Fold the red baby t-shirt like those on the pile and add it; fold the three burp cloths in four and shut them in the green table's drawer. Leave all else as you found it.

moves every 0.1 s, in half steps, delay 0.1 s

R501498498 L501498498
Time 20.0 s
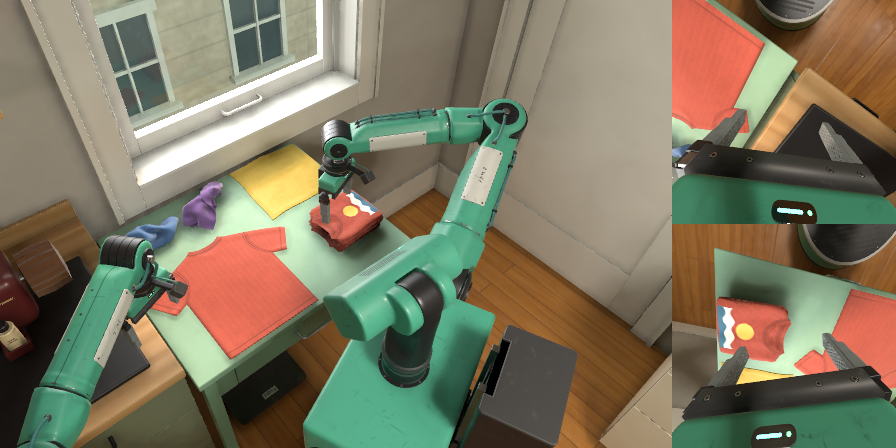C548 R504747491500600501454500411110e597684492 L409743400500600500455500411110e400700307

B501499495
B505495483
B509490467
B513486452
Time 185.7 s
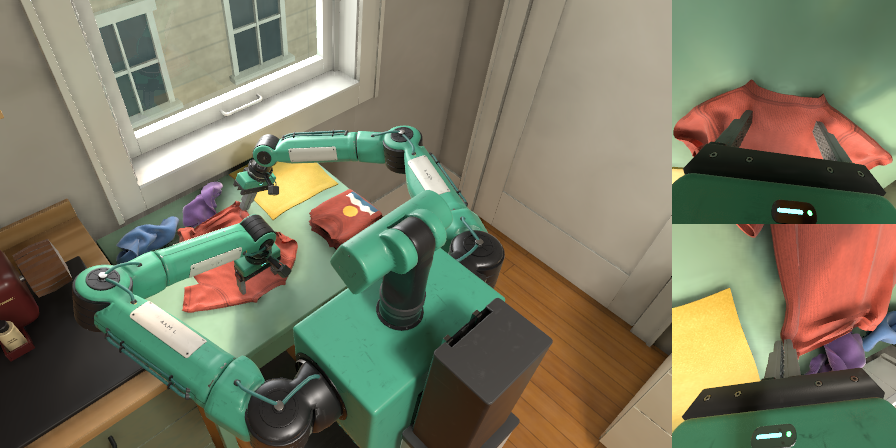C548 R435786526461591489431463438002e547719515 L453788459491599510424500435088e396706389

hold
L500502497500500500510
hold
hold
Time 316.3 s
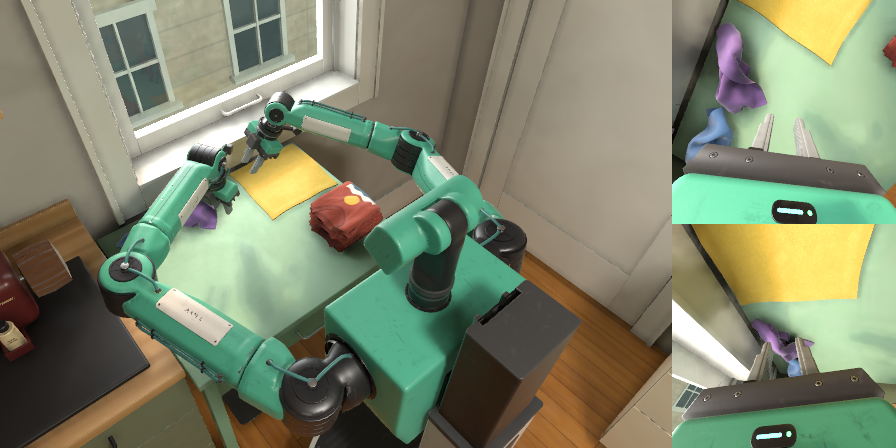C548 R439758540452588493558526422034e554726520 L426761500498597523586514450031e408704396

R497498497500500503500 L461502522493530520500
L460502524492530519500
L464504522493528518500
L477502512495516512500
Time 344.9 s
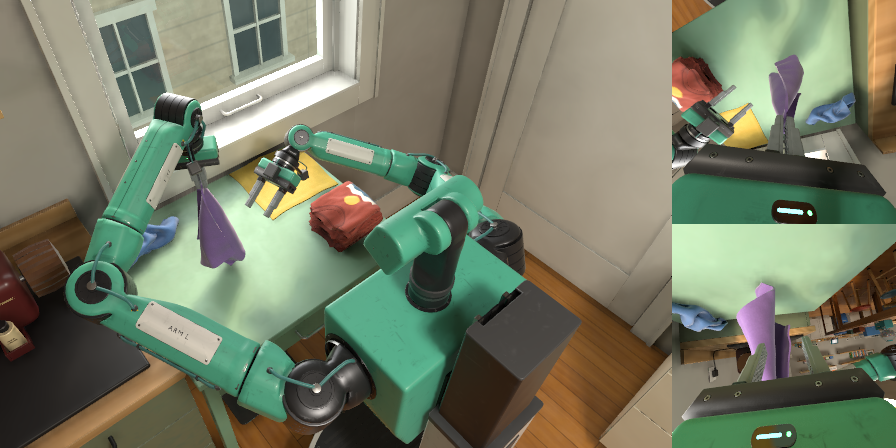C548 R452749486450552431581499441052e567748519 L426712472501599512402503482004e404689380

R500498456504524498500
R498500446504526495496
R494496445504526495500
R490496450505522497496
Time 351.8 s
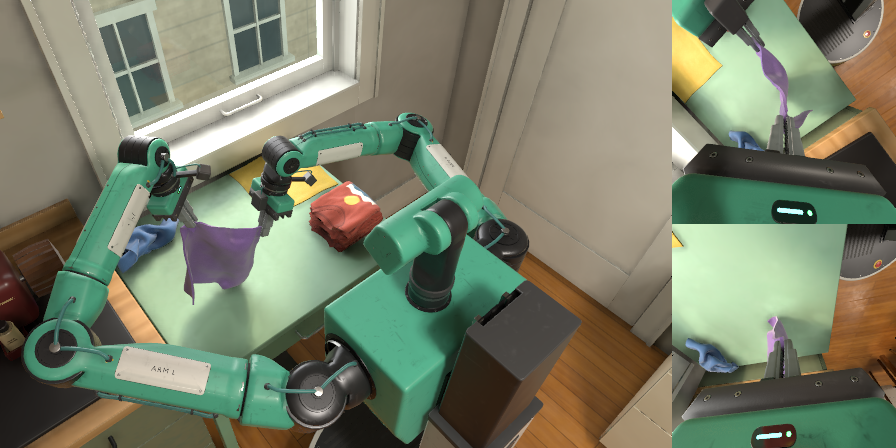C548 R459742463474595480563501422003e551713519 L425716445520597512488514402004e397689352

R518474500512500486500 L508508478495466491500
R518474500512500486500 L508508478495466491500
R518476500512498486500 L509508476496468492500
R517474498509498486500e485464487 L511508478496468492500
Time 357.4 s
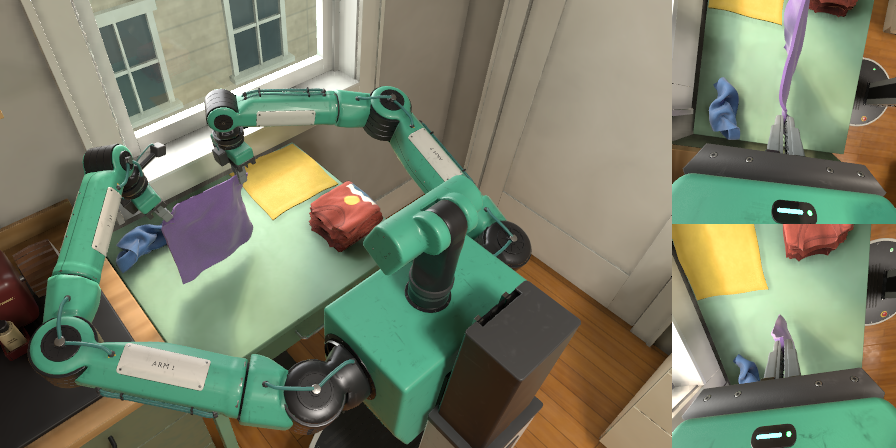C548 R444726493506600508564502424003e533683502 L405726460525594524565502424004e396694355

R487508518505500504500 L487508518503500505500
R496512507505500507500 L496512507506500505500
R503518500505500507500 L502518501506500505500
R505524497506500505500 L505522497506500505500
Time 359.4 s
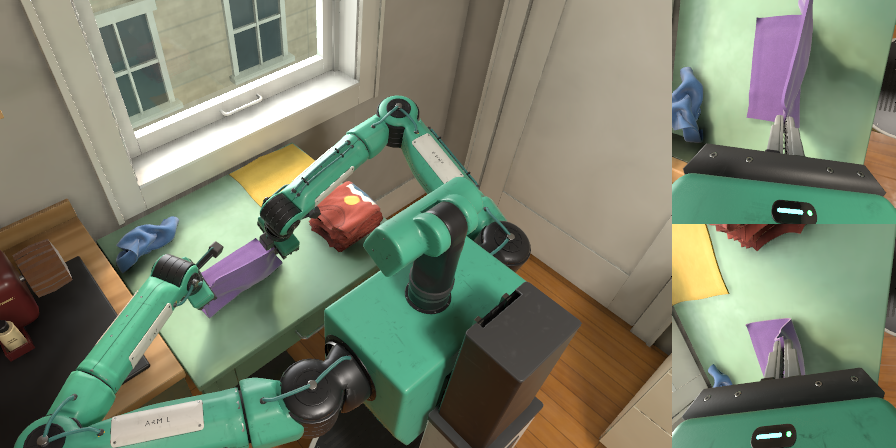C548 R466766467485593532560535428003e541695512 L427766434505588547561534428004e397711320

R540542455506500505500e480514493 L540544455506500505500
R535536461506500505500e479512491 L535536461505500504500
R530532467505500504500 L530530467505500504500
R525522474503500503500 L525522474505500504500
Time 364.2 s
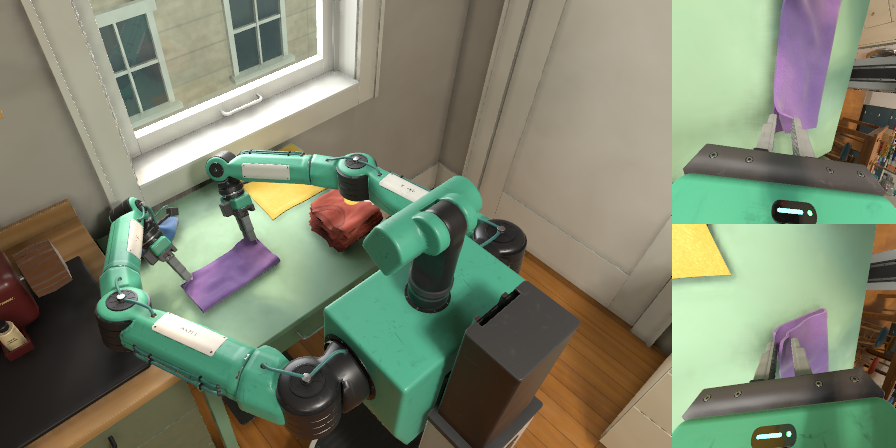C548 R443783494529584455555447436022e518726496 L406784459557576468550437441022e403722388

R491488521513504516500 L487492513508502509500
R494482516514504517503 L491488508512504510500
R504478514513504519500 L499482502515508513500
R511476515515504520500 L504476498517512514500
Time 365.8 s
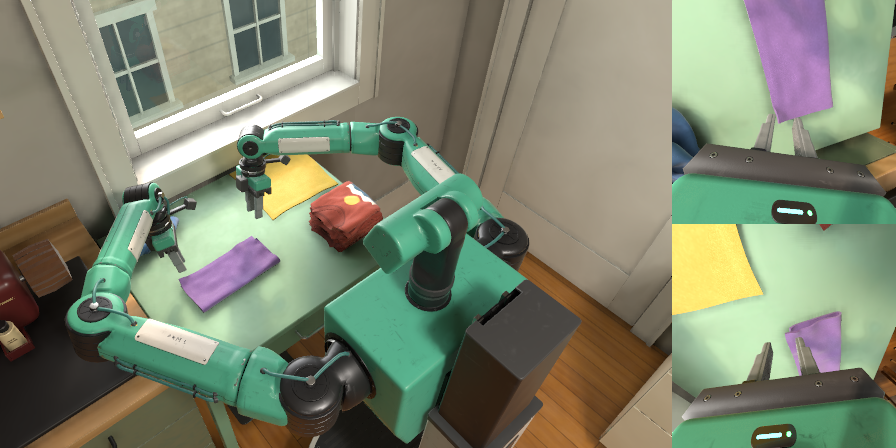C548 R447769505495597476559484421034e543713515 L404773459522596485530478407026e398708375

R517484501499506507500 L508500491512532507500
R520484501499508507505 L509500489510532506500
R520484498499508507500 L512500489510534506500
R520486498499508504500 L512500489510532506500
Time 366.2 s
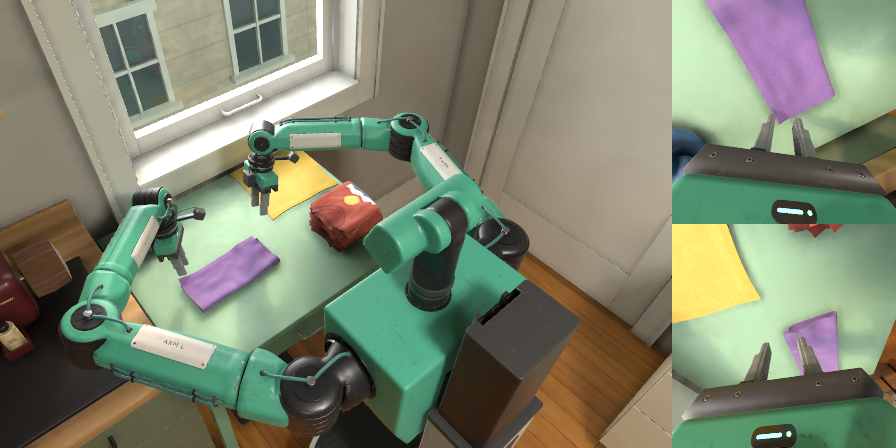C548 R451766505488596476555487418039e550712519 L406774457514598489507488401026e397708371

R517490498499506504500 L511500491507528504500
R513492497499504504500 L506500492506522502500
R511494496497504503500 L508500494505518504500
R511494496499506502503 L506500492503518503500e500498497
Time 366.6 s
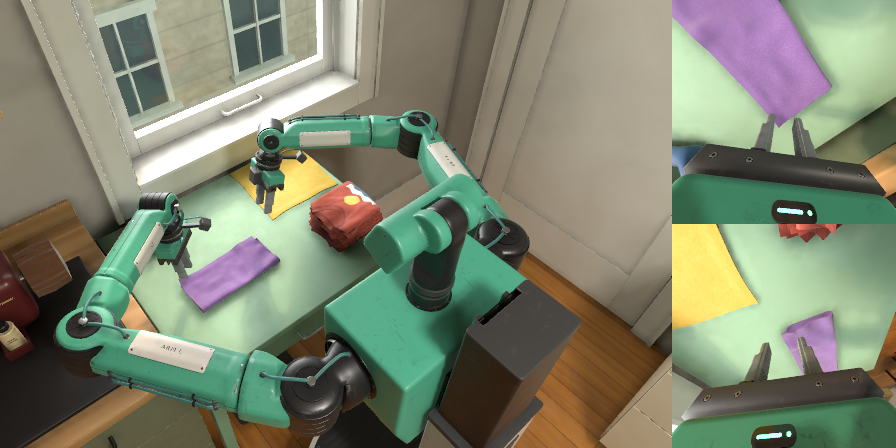C548 R453764505484596476552488416039e555712521 L408774456509599492488493401026e396708367

R512494495500506503500 L506500492504518501500e500498497
R512492495499504504503e515496504 L506500492504518501500e499498494
R512492495497504503500 L508500494505520504500
R512492495499506502500 L508500494505520504500
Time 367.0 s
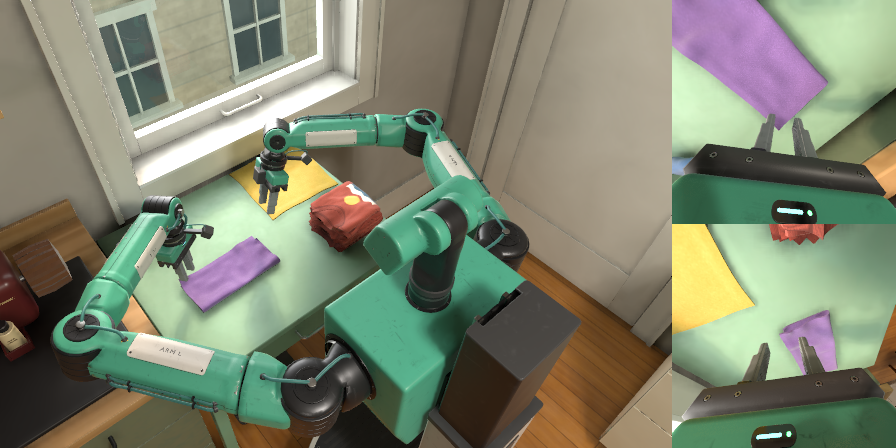C548 R456763504481595476549488414043e559712522 L409775454507600494474496404026e396707365

R514494493499506502500 L509502492504520501500
R514494493499506502500 L508502491504520501500
R512496492499504504503 L508502491503520503500
R512496492499504504500 L508502491503520503500
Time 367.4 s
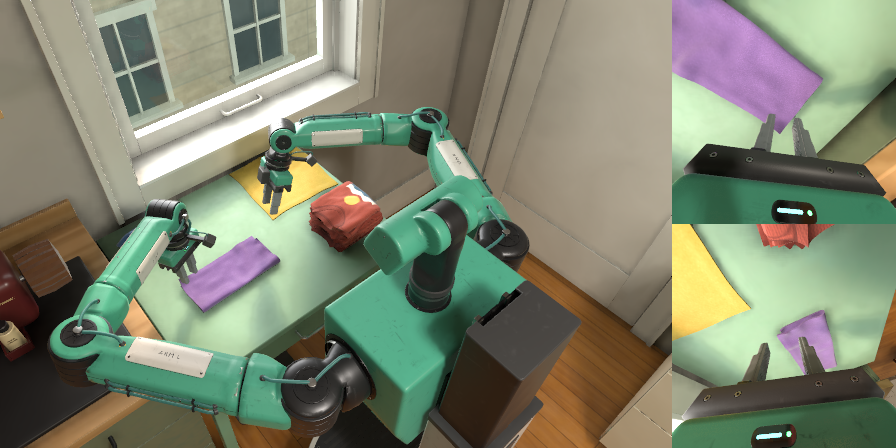C548 R458762503478595476546488412046e562711523 L410775453504600496459498409026e395708363

R514496493499506502500 L509502492502522501500
R512496492499506502500 L509504492502522501500
R512496489497506503500 L509504492503522503500
R512496489497506503503 L509504492503522503500
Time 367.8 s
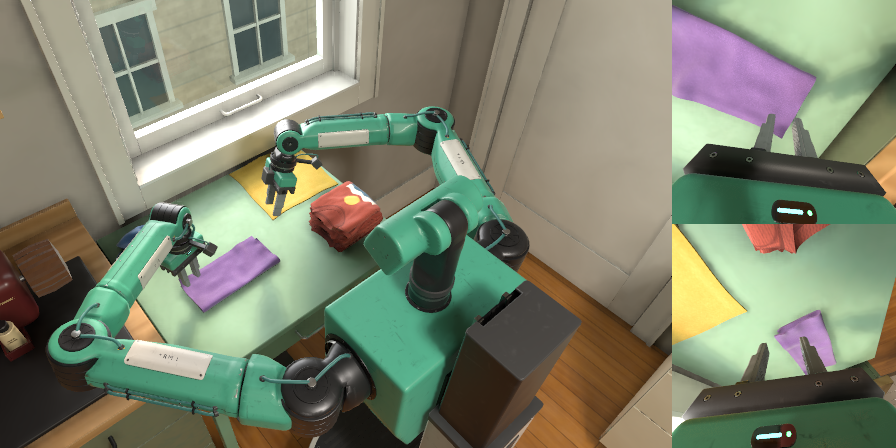C548 R460762501475594476542488410046e566711524 L412777451502600498445499417026e395708361

R513496490499506502500 L508504491503522503500
R512496489499506502500 L508504491502522501500
R513498487497506503500 L509504489502522501500
R512498489497506503500 L509504492502522501500
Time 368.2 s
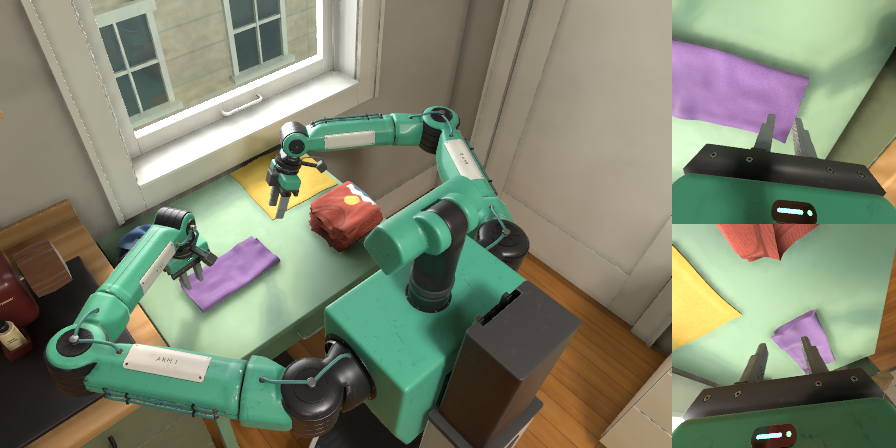C548 R462761499473593476539488409049e569712525 L413778450501600499433500426026e395709359

R508498494 L507504495502514501500
hold
R501498498
L501498498
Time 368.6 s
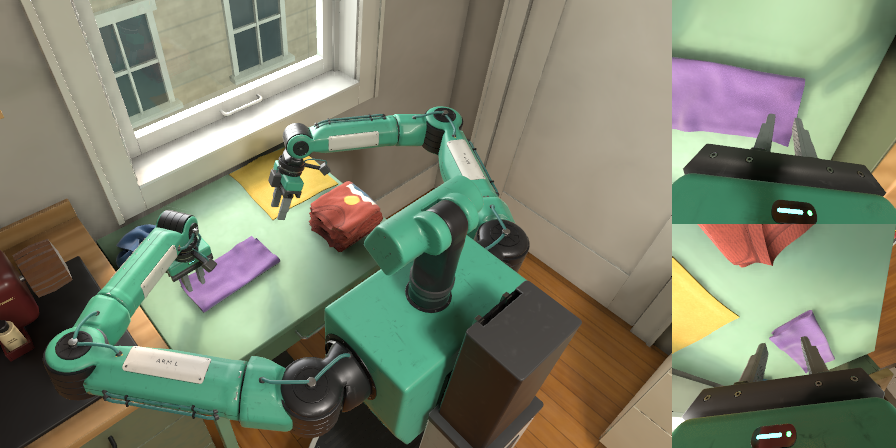C548 R464761498471593476536487408049e571712525 L414779449500600500426500433026e395710358

hold
hold
hold
R501498498 L500498497
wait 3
L502510501500500500503
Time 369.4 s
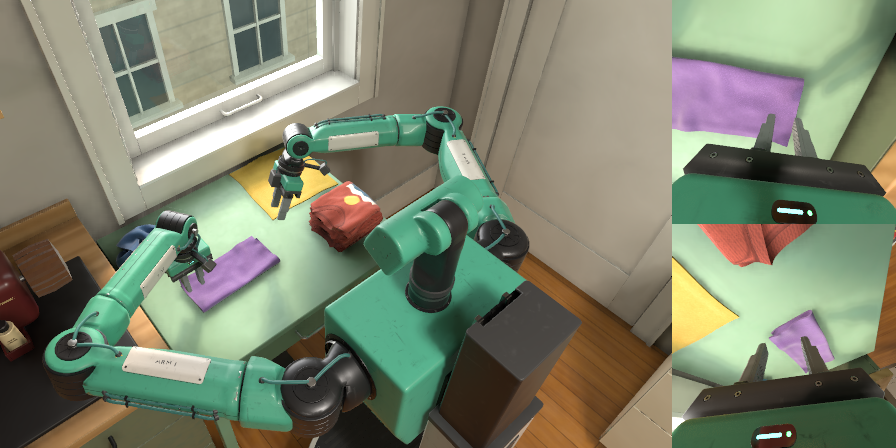C548 R464761498471593476536487408049e571712525 L414779448500600500426500433026e395710358

L500524503500500500504
R501498498 L500530503
L502530504e501508511
L502530504
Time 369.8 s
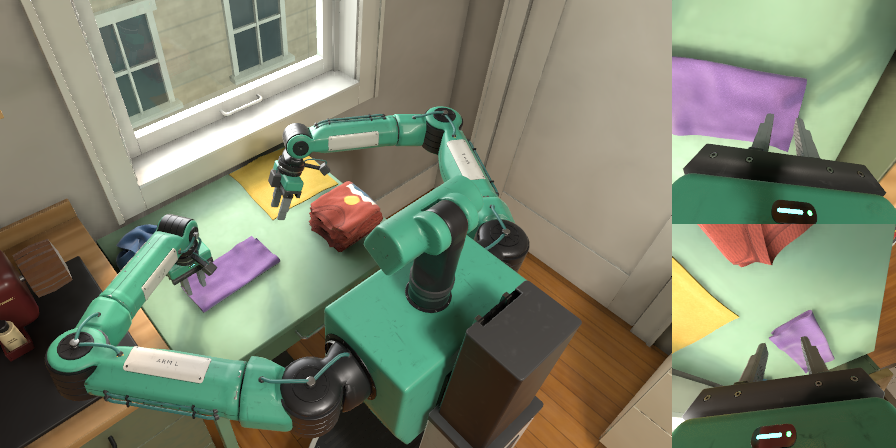C548 R464761498471593476536487408049e571712525 L414783449500600500426500433030e395712359

L500526503
L500516500
hold
hold
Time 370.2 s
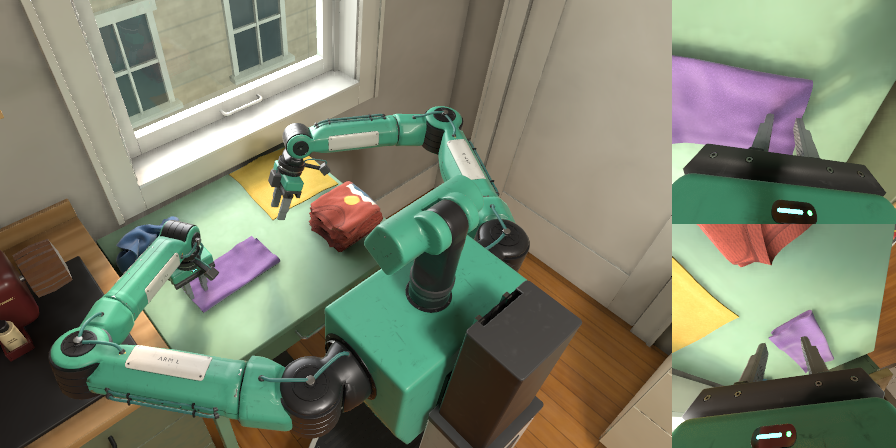C548 R464761498471593476536487408049e571712525 L414788450500600500426500433030e395713360

hold
hold
L501506498500500500496
L502506501
L503506503500500500494
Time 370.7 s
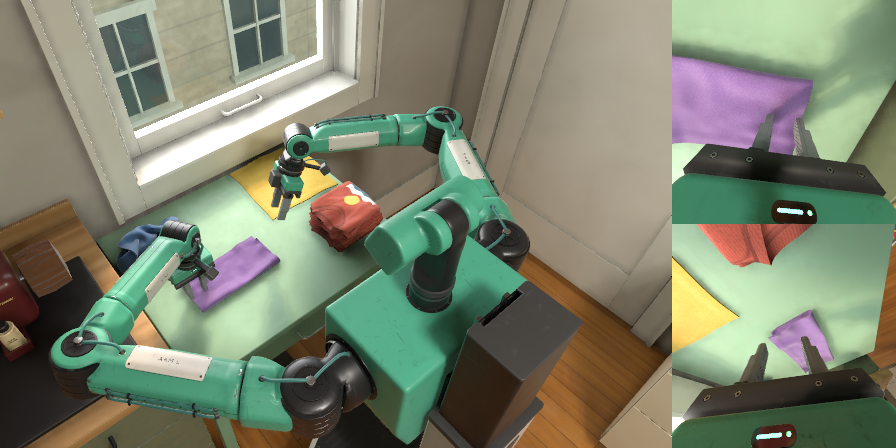C548 R464761498471593476536487408049e571712525 L414788450500600500426500433027e395713360

L506506502
L506506502500498500494
L507506504
L506506502500500500495
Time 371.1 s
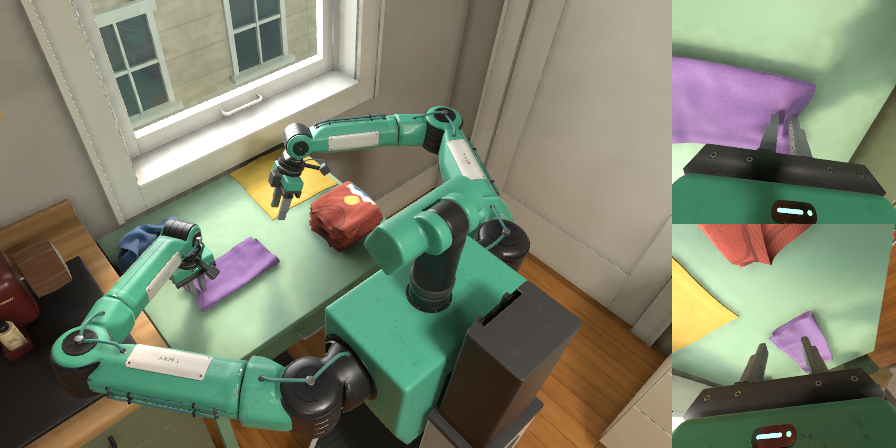C548 R464761498471593476536487408049e571712525 L414788450500600500426500433016e395713361

L506506502
L509506502500500500494
L509506502500500500494
L507506504
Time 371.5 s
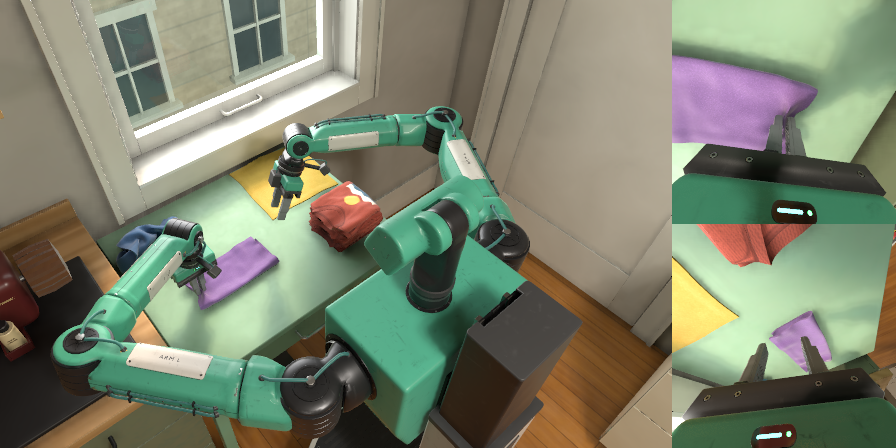C548 R464761498471593476536487408049e571712525 L415788451500600500426500433006e395713362

hold
hold
L504506498498500499490
hold
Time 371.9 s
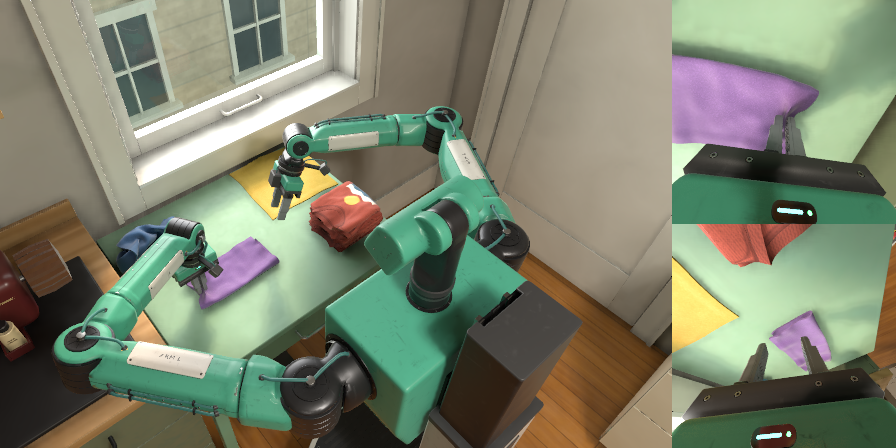C548 R464761498471593476536487408049e571712525 L416788452500600500426500433006e395713363

hold
L504498498
L504488498
L507478501499500502500
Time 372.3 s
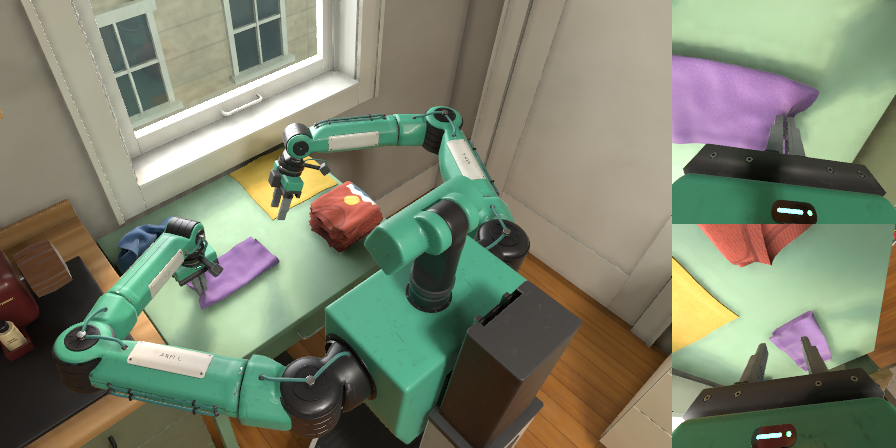C548 R464761498471593476536487408049e571712525 L416788452500600500426500433004e395713363

L510466506499500504500
L515454513496500507500
L520450514492500509500
L515466510
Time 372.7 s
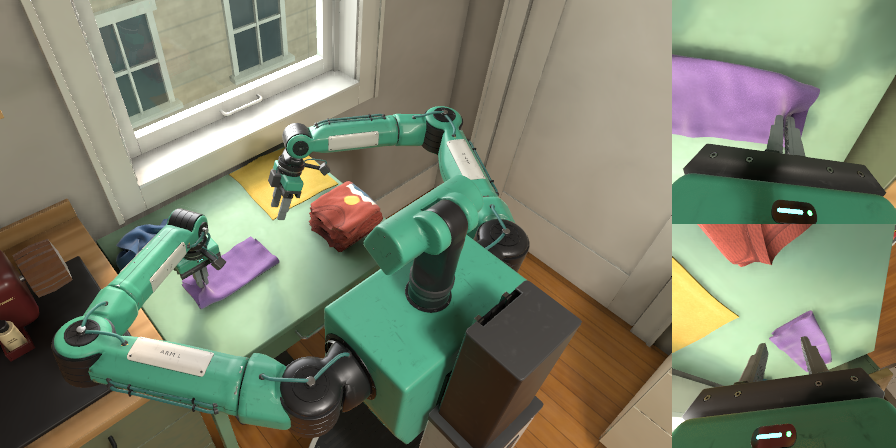C548 R464761498471593476536487408049e571712525 L418781453497600498426497433004e396710365

hold
hold
hold
hold
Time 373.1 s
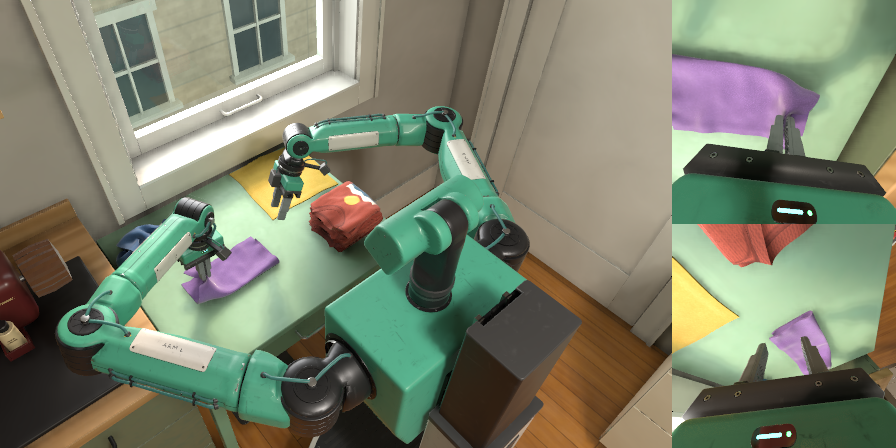C548 R464761498471593476536487408049e571712525 L419777455495600496426493433004e397708368

hold
L498514496501500498500
L494532492503500497500
L491536489504500495500
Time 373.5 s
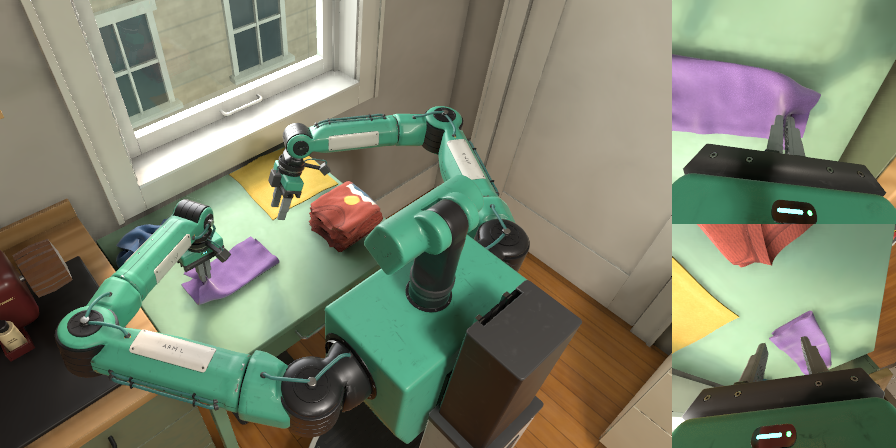C548 R464761498471593476536487408049e571712525 L419779454496600496426495433004e396708368

L489530488504500495500
L491520489504500495500
L492514491504500495510
L491504489504500495509
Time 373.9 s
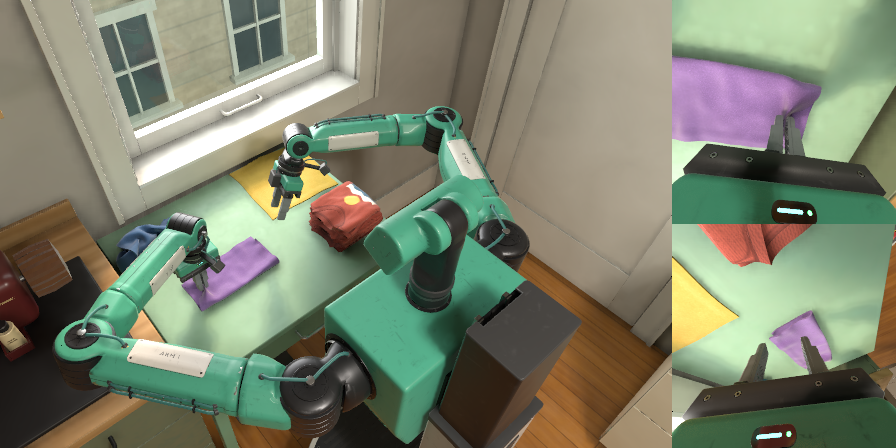C548 R464761498471593476536487408049e571712525 L417786452500600499426499433008e395713364

L491498489504500498512e497500485
L492496491504500498500e499496492
L492494491503500497519
L492494491503500497500
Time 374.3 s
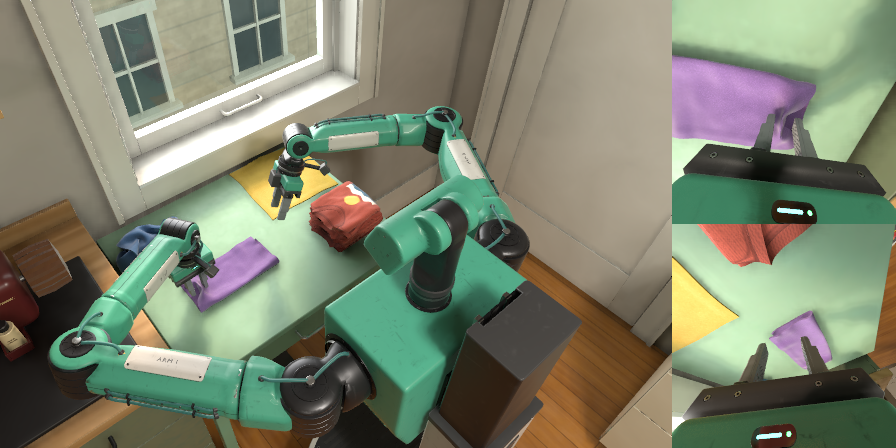C548 R464761498471593476536487408049e571712525 L414786450502600502426503433036e395713360

L492492491504500495500
L492494491506500492500
L492494491508500491500
L495494493
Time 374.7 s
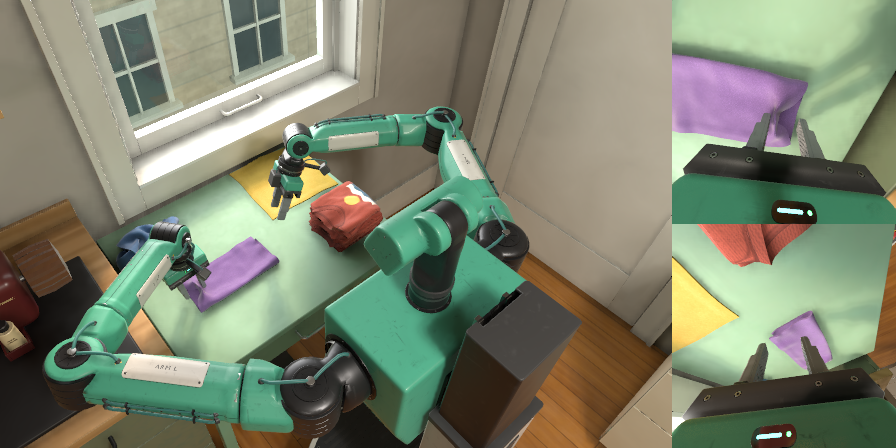C548 R464761498471593476536487408049e571712525 L412785448506600506426509433040e394713355

L500496497501500498503
hold
hold
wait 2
L504500501499500502495
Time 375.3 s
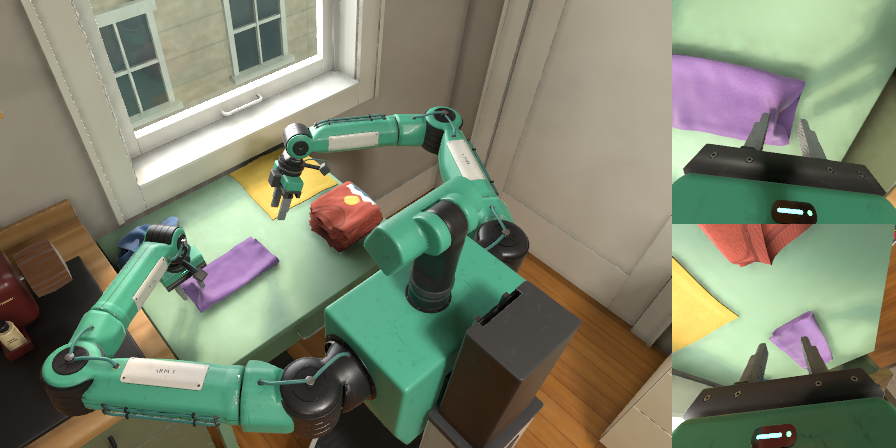C548 R464761498471593476536487408049e571712525 L412784448508599507426511433043e394714353

L507504504496500505490
L507506504
L507506501497500503500
L504508498
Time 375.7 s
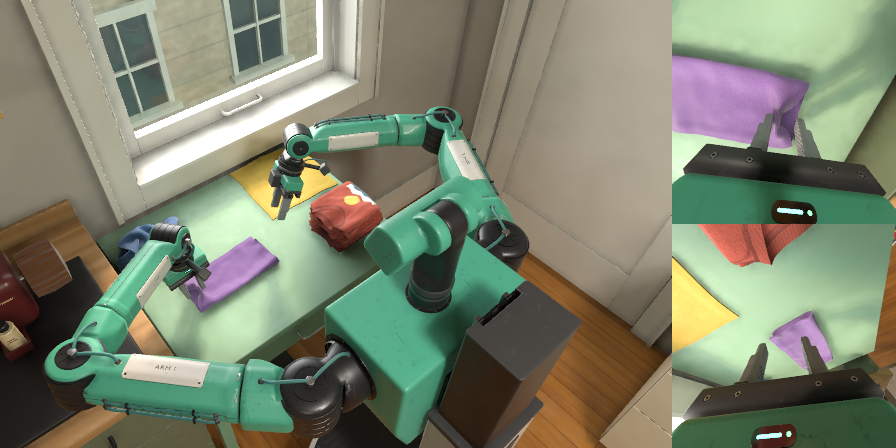C548 R464761498471593476536487408049e571712525 L413786449506600505426508433033e394714355

L503510500
L502512501
L503512500
L501508498
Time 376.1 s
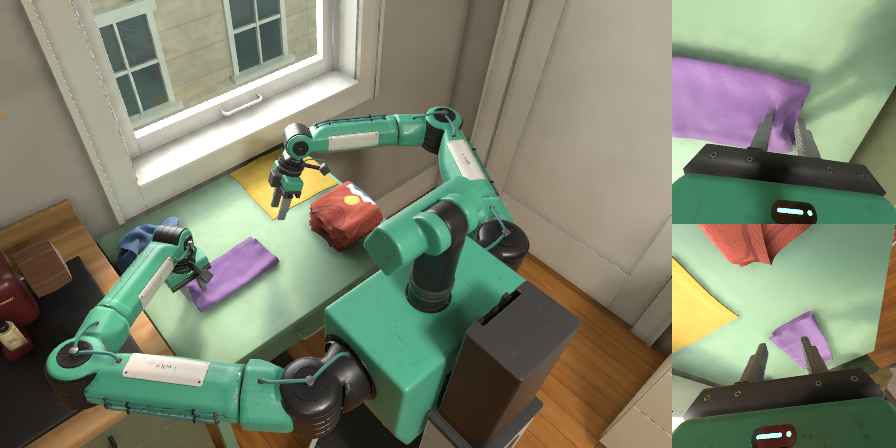C548 R464761498471593476536487408049e571712525 L413788449505600504426507433033e394715356

hold
hold
hold
L503506500501500498496
L506506502503500497490
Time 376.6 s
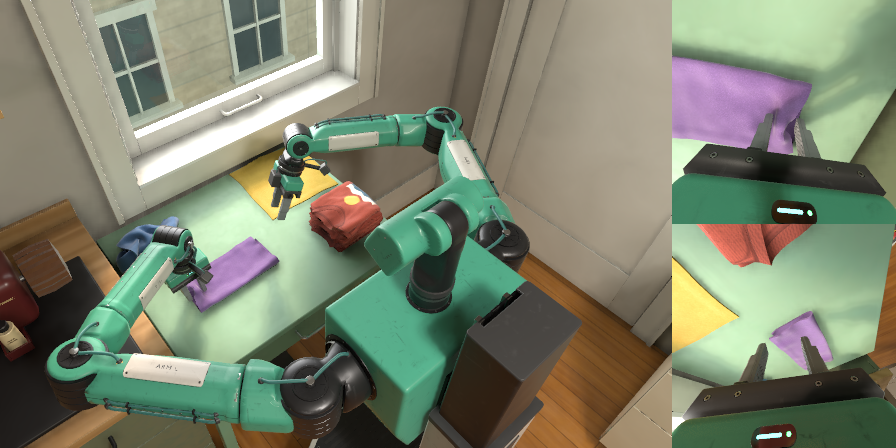C548 R464761498471593476536487408049e571712525 L413788449505600505426507433033e394715356

L506504502
L506504502501500498496
L506504502503500497500
L506504502503500497494
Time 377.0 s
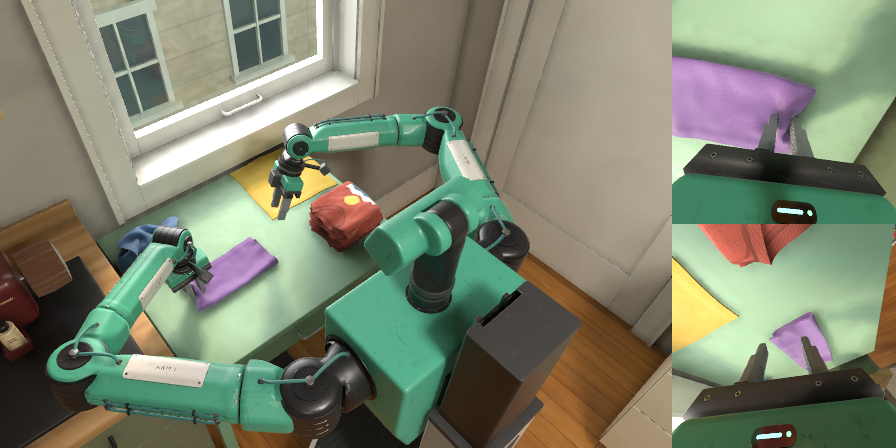C548 R464761498471593476536487408049e571712525 L414788450507600506426509433019e394715356

L506504502503500497500
L506504502503500497493
L507504504503500497493
L506504502
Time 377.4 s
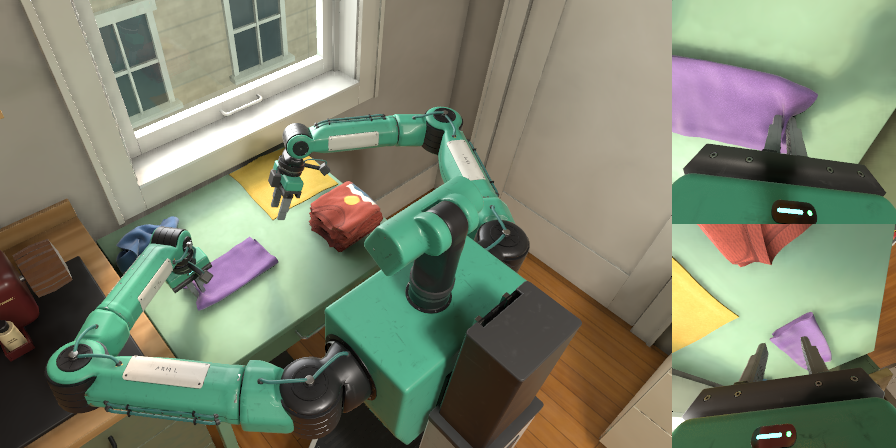C548 R464761498471593476536487408049e571712525 L415788450509599508426513433008e394716355

L504504501501500498500
hold
hold
hold
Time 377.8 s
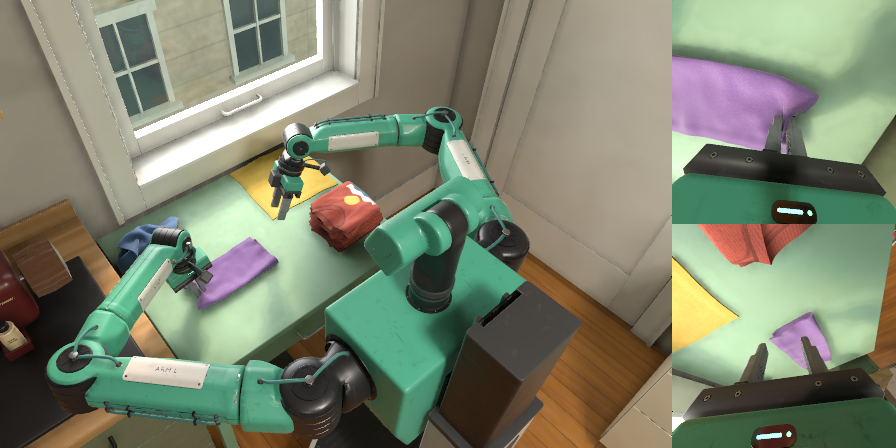C548 R464761498471593476536487408049e571712525 L415788451510599509427514434008e394716355

hold
L504496498
L506488499
L507476504496500505500
L509464508492500509500
L517454514486500517500
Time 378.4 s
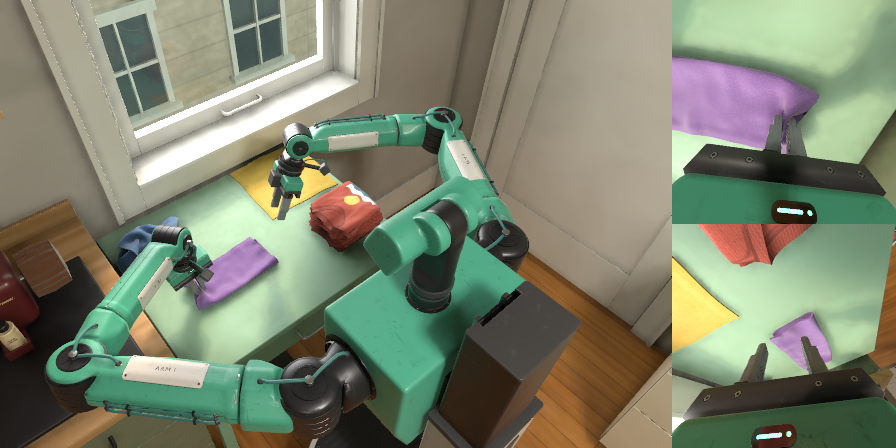C548 R464761498471593476536487408049e571712525 L416786451509599508427512433007e394715356

L522450518482500522500
L515466513487500515500e510470547
L506488502e505488519
Le502494507
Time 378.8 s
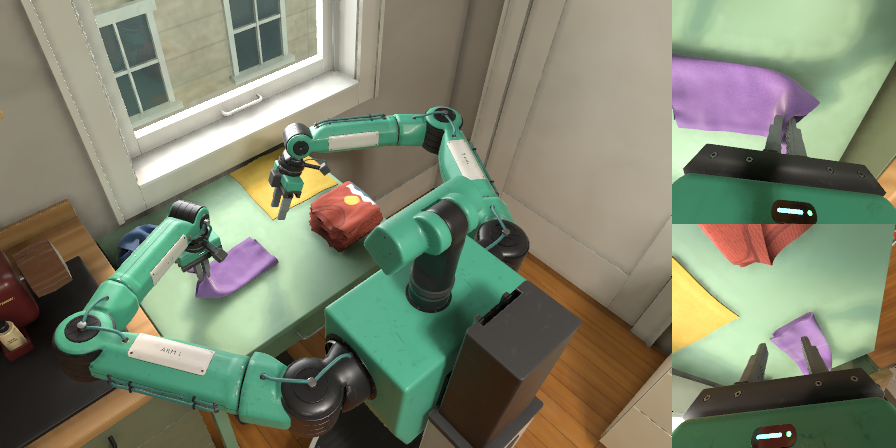C548 R464761498471593476536487408049e571712525 L419777455497600498426497433007e396708366

hold
hold
hold
R514484530500506497500 L510484506495500506500
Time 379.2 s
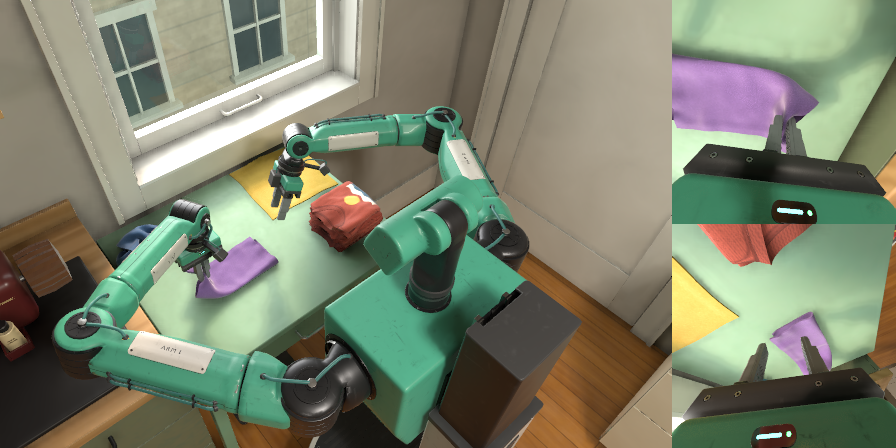C548 R464761498471593476536487408049e571712525 L419777454497600498426496433007e396707366

R526472563498510496500e526486503 L517470514490500512500
R532468577498512496500 L525466520487500515500
R531474572497514495500 L526472522486500517500
R529478571498516493500 L528480523485500518500
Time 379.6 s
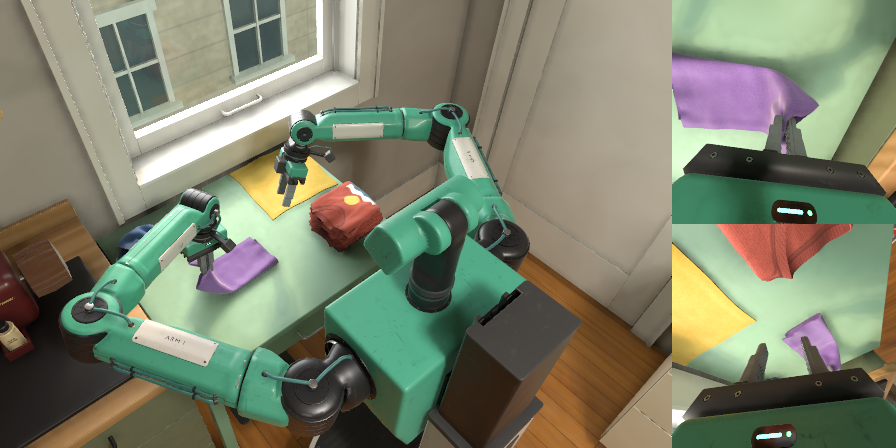C548 R468757509472593477530485406049e576709526 L422772457490599492427487433007e398703374

R528484570498516493500 L529484524485500518500
R529492568498518493500e513490500 L534488528483500520500
R529498566499520492500 L537494531482500521500
R526498563499522492500 L540496533482500521500
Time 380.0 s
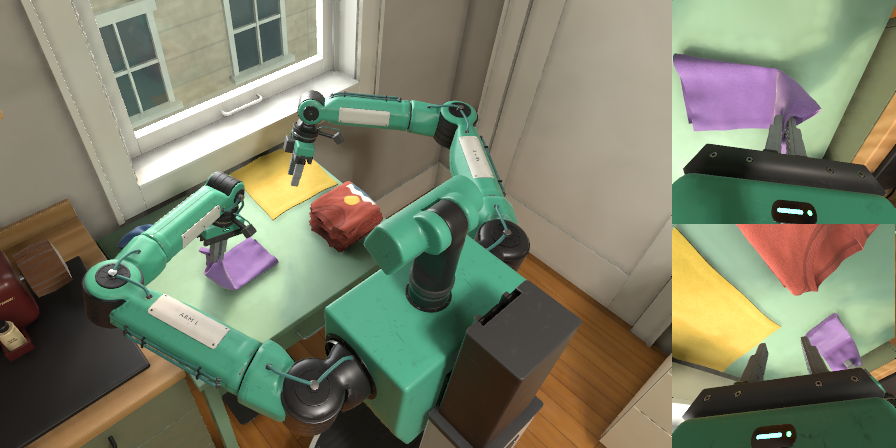C548 R474754524474594478517482403049e581708526 L428769463477595480430469436007e405699389

R524498565501524490500 L541498535482500521500e562478588
R526498563501524490500 L540506533482502521500e572472589
R527496561501526490500 L540512533482502521500e580476588
R525498560499528489500 L537522531484500523500e583490582
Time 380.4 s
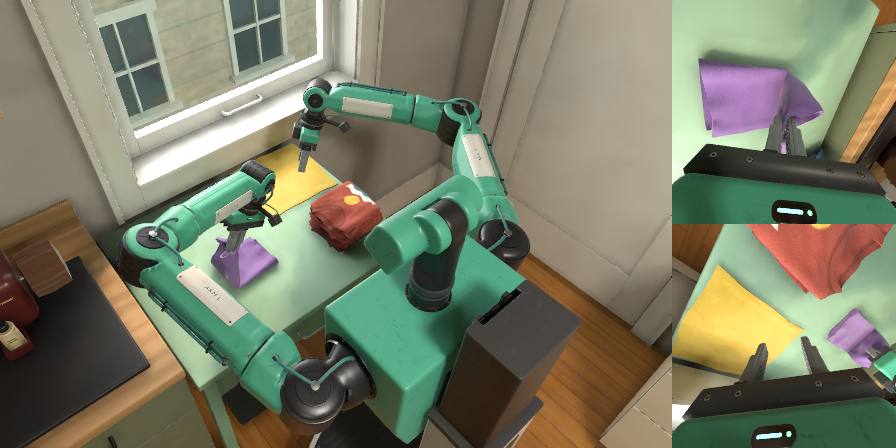C548 R479753539477596481499481402049e582706526 L436770471462587467436450442007e418694408

R524498559499530489500 L534526528485500521500e578510575
R522498555500530487500 L526526522485500518500
R520496551500530487500 L523526516486500517500
R513496529501518493500 L518524513487500515500
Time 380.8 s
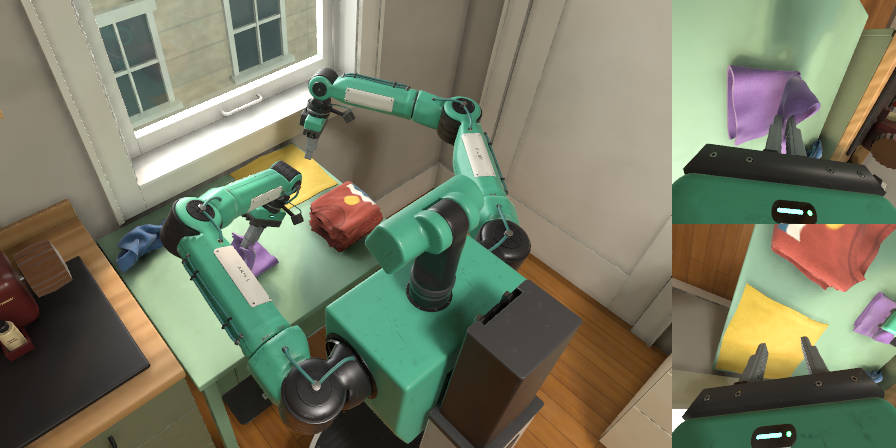C548 R485754552482597485476481405049e581705526 L444775477449575457445434449007e434695424

R505498507 L517524511488500514500
L512524510490500512500
L509524505491502511500
L504514501496502507500
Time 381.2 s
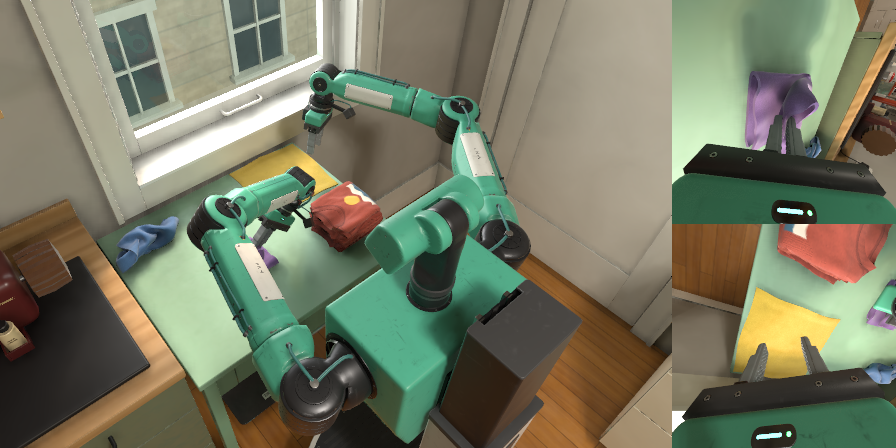C548 R487754556484598486468482407049e581705526 L447781481442565450453424456007e444702432

hold
L500498497500500500500
hold
hold
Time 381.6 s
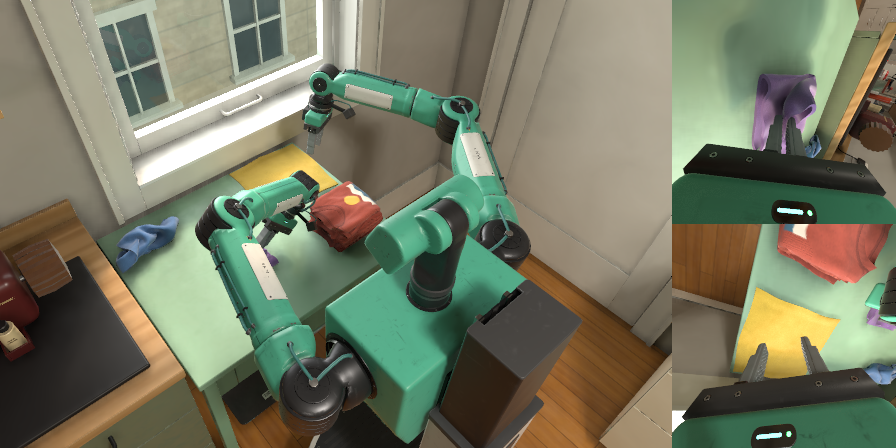C548 R487754556484598486468482407049e581704526 L448783481440562449455421458007e446705433

hold
L497498497
R498498496
hold
L500500497
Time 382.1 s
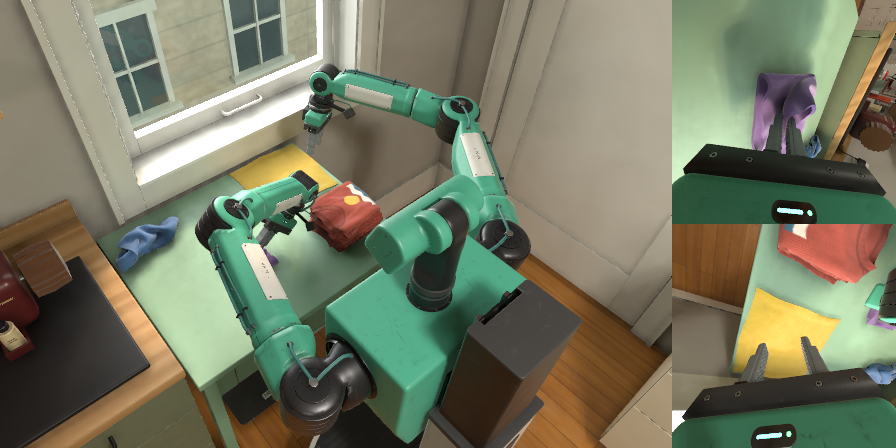C548 R486754556484598486468482407049e581705526 L447783481440562449455421458007e446705433

R500496497
hold
hold
L501502498
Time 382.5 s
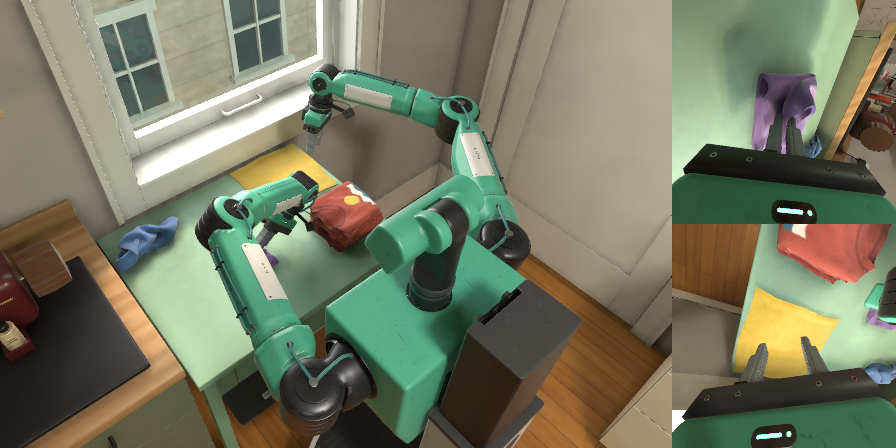C548 R486754556484598486468482407049e580705526 L447783481440562449455421458007e446705433

L503504500500500500504
L500500497
L498496493500500500508
L496492492
